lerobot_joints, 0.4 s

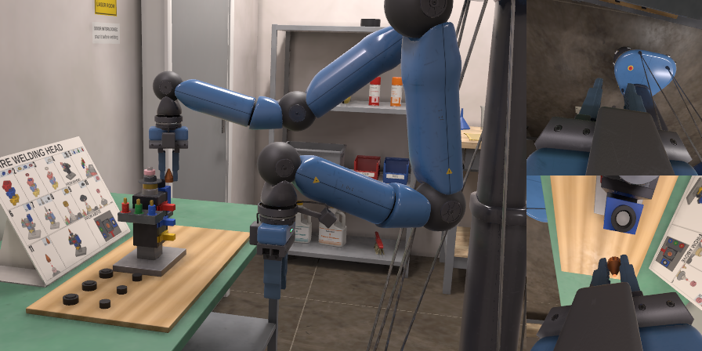R joints -12 44 62 0 -106 -100, 662 -89 1059, 0 0 -100, 93 37 0, 21. L joints 27 -17 129 0 -112 -27, 292 325 968, 0 0 -100, 0 -100 0, 37. Torso joints 801. Base. Camera 75 1351 1395, 23 -95 -21, -97 -24 3
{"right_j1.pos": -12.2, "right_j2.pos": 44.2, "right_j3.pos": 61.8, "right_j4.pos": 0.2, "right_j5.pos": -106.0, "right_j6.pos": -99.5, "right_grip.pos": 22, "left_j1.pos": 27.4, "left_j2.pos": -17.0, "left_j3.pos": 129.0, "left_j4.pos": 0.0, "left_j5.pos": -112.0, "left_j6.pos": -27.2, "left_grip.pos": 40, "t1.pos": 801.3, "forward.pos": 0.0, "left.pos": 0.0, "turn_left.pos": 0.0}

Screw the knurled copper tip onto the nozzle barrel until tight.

{"right_j1.pos": -17.7, "right_j2.pos": 50.2, "right_j3.pos": 61.1, "right_j4.pos": 0.0, "right_j5.pos": -111.5, "right_j6.pos": -134.9, "right_grip.pos": 0, "left_j1.pos": 27.5, "left_j2.pos": -16.9, "left_j3.pos": 128.8, "left_j4.pos": 0.1, "left_j5.pos": -112.0, "left_j6.pos": -27.3, "left_grip.pos": 40, "t1.pos": 801.4, "forward.pos": 0.0, "left.pos": -0.1, "turn_left.pos": 0.0}
